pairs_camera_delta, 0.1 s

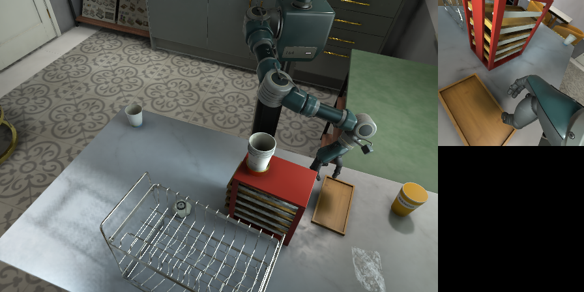R 396 110 1105, 9 84 54, -100 6 8, 42, tips 15 19 124, 23 75 125, 6 75 125, -10 40 66, -22 39 59. Base. Camera 947, 5 -69 -73

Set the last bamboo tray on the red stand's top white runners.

position x=+0 y=+0 z=+0 thumb thumb_x=+0 thumb_y=+0 thumb_z=+0 index index_x=+0 index_y=+0 index_z=+0 middle middle_x=+0 middle_y=+0 middle_z=+0 little little_x=+0 little_y=-1 little_z=-1 | base forward=+4 left=+18 turn_left=-0.7
